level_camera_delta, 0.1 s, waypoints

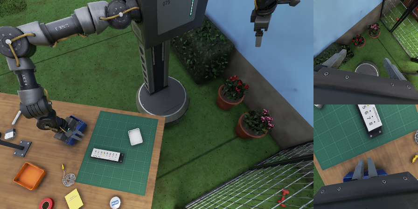R -429 826 234, 29 95 -11, -35 0 -94, 13. L 449 499 603, 41 91 8, -37 24 -90, 110. Base. Camera 883, -2 89 45, 100 3 0

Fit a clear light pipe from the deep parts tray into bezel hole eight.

R494477505492485504500 L500500501500501500500 B500500500
